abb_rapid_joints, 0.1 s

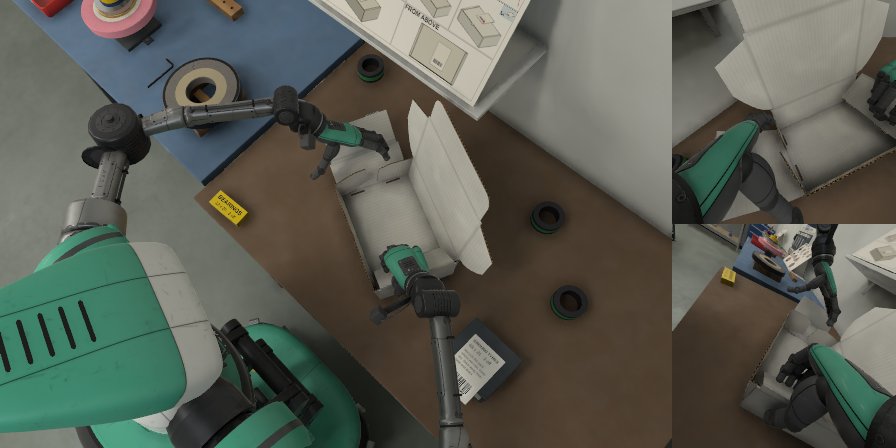R joints 60 56 -62 110 90 -51 -22, 466 -90 56, -4 16 -99, 42 90 13, 39, tips 17 7 125, 22 59 123, 3 62 123, -12 60 118, -26 54 111. L joints 88 52 -85 91 98 -50 13, 568 130 98, -23 -30 -92, -88 47 6, 96, tips 15 36 107, 21 -130 107, 4 -130 108, -13 -131 104, -31 -125 83. Torso joints 221. Base. Camera 235 -327 1183, 19 33 -92, 71 -70 -11
T_ROB_R: MoveAbsJ [59.9,56.3,-61.9,110.4,89.8,-51.5,-21.7], vmax, fine, tool0;
T_ROB_R: g_MoveTo 39.3;
T_ROB_R: Set_thumb [16.6,6.6,124.9];
T_ROB_R: Set_index [21.7,59.2,122.9];
T_ROB_R: Set_middle [3.0,62.4,122.8];
T_ROB_R: Set_ring [-12.1,60.0,118.4];
T_ROB_R: Set_little [-26.2,54.4,111.1];
T_ROB_L: MoveAbsJ [88.3,52.1,-85.3,91.0,98.2,-49.8,12.9], vmax, fine, tool0;
T_ROB_L: g_MoveTo 96.0;
T_ROB_L: Set_thumb [15.2,36.3,106.5];
T_ROB_L: Set_index [21.1,-129.6,106.8];
T_ROB_L: Set_middle [4.0,-130.0,107.9];
T_ROB_L: Set_ring [-12.7,-131.0,104.3];
T_ROB_L: Set_little [-30.7,-124.9,83.4];
Set_torso [220.8];
Set_base [0.0,0.0,0.0];

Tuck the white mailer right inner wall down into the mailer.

T_ROB_R: MoveAbsJ [58.3,60.0,-62.0,116.8,80.7,-45.3,-15.9], vmax, fine, tool0;
T_ROB_R: g_MoveTo 43.0;
T_ROB_R: Set_thumb [17.6,4.6,124.8];
T_ROB_R: Set_index [21.7,61.2,122.9];
T_ROB_R: Set_middle [3.0,66.4,122.8];
T_ROB_R: Set_ring [-12.1,64.0,118.4];
T_ROB_R: Set_little [-25.2,58.4,111.1];
T_ROB_L: MoveAbsJ [88.6,49.9,-85.5,88.0,99.0,-52.1,12.1], vmax, fine, tool0;
T_ROB_L: Set_thumb [15.4,35.9,106.6];
T_ROB_L: Set_index [20.9,-130.1,106.2];
T_ROB_L: Set_middle [4.1,-130.0,107.8];
T_ROB_L: Set_ring [-12.8,-131.0,104.3];
T_ROB_L: Set_little [-30.8,-125.4,83.7];
